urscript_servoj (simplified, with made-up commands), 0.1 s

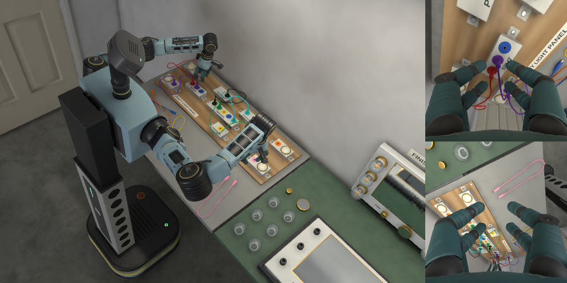R joints 44 123 -32 116 -55 90 30, 310 -440 303, 5 13 -99, -92 40 0, 31, tips 19 -24 131, 19 24 131, -19 24 131, -19 -24 131. L joints 77 15 -69 56 65 -104 60, 583 143 128, -5 13 -99, -92 -40 0, 27, tips 19 22 131, 19 -22 131, -19 -21 131, -19 21 131. Torso joints 685. Base. Camera -440 -940 1500, 45 42 -79, 74 -66 7
right: servoj([0.7763, 2.1409, -0.5624, 2.0253, -0.9673, 1.5793, 0.5293])
right: rq_move(184)
right: set_thumb([0.019, -0.024, 0.131])
right: set_index([0.019, 0.024, 0.131])
right: set_middle([-0.019, 0.024, 0.131])
right: set_ring([-0.019, -0.024, 0.131])
left: servoj([1.3389, 0.2589, -1.2046, 0.9828, 1.1382, -1.8118, 1.0556])
left: rq_move(193)
left: set_thumb([0.019, 0.022, 0.131])
left: set_index([0.019, -0.022, 0.131])
left: set_middle([-0.019, -0.021, 0.131])
left: set_ring([-0.019, 0.021, 0.131])
set_torso([0.685])
set_base([0.000, 0.000, 0.0000])

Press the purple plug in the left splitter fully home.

right: rq_move(183)
right: set_middle([-0.019, 0.024, 0.130])
left: servoj([1.3117, 0.2474, -1.2067, 0.9564, 1.1283, -1.7838, 1.0699])
left: rq_move(194)
left: set_ring([-0.019, 0.022, 0.131])
set_base([0.000, 0.000, 0.0006])
